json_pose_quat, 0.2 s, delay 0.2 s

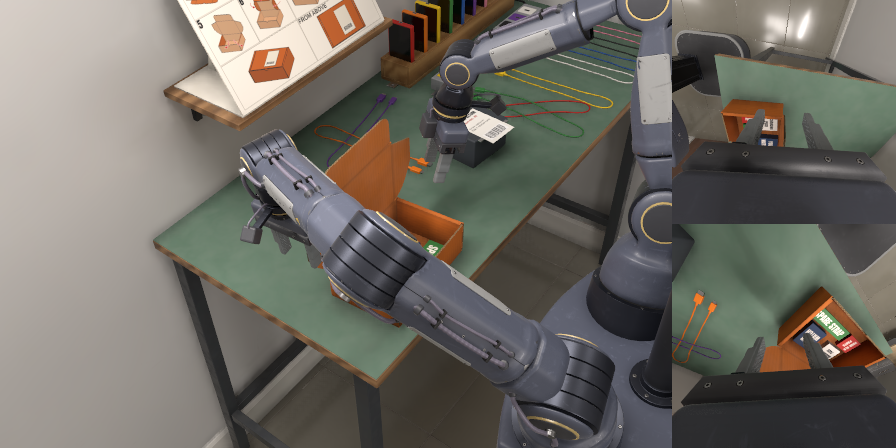R 481 -176 154, 16 12 -98, -72 69 -3, 55. L 542 163 176, 0 -14 -99, 100 1 0, 54. Base. Camera -90 802 1054, 48 -56 -68, -80 -59 -8
{"right": {"position": [0.481, -0.176, 0.154], "rotation": [0.097, -0.391, 0.915, 0.026], "gripper": 0.055}, "left": {"position": [0.542, 0.163, 0.176], "rotation": [0.048, 0.701, 0.710, -0.050], "gripper": 0.054}, "base": [0.000, 0.000, 0.000]}

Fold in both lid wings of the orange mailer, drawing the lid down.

{"right": {"position": [0.509, -0.231, 0.171], "rotation": [0.060, -0.646, 0.759, 0.044]}, "left": {"position": [0.543, 0.142, 0.174], "rotation": [0.048, 0.701, 0.710, -0.049]}}
